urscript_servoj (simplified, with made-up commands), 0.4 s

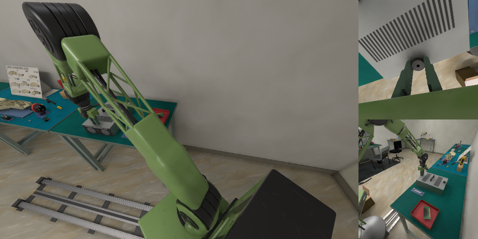R joints -15 40 98 0 42 -106, 852 213 92, 1 0 -100, -85 -52 0, 26. Torso joints 566. Camera 5 142 693, 57 -47 -67, -63 -78 0
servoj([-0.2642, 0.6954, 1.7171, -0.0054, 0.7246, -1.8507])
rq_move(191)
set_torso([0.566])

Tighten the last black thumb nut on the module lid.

servoj([-0.2629, 0.6936, 1.7219, -0.0023, 0.7169, -1.1822])
rq_move(205)
